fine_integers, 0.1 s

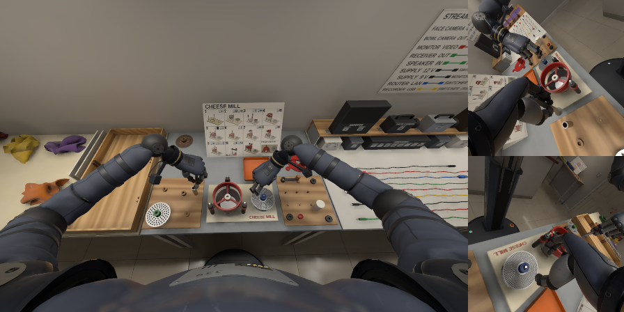R 412 -121 995, 1 1 -100, -56 83 0, 52, tips 15 13 124, 24 80 125, 6 81 126, -10 40 66, -21 39 59. L 419 151 1046, 0 9 -100, -2 100 9, 2, tips 16 -37 124, 23 -54 125, 6 -55 126, -10 -41 57, -21 -40 52. Base. Head 0 54. Camera 123 0 1625, 58 0 -81, 0 -100 0
41237,-12140,99473,-9205,29904,47,5220,1451,1341,12385,2409,8047,12547,649,8075,12562,-984,3991,6568,-2135,3941,5914,41927,15078,104582,259,-31361,-1373,245,1618,-3707,12357,2343,-5356,12528,604,-5547,12550,-962,-4073,5741,-2131,-4032,5217,0,0,0,-2,9478

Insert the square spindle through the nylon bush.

42080,-17388,98812,-9471,29856,0,5290,1456,1329,12386,2407,8066,12548,652,8097,12575,-986,3996,6584,-2066,3962,5941,40816,10137,105364,266,-31327,-1993,0,1567,-4425,12145,2263,-5019,12414,583,-5043,12331,-961,-4151,5676,-2119,-4099,5150,-9,-1,1,-5,9478
